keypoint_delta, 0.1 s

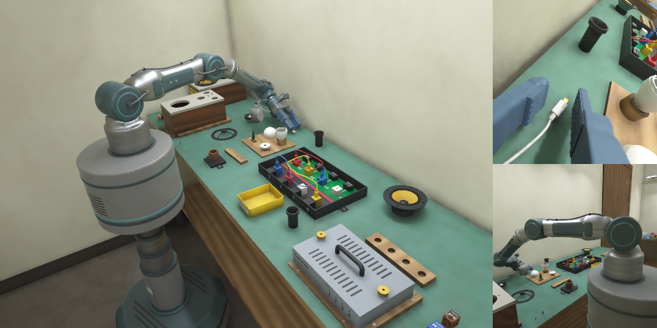R 138 750 1548, 47 52 -71, -75 -19 -63, 32. Base. Camera 784, -5 51 86, 100 10 0

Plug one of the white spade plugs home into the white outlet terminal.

R500513499501498499500498500 B500500500
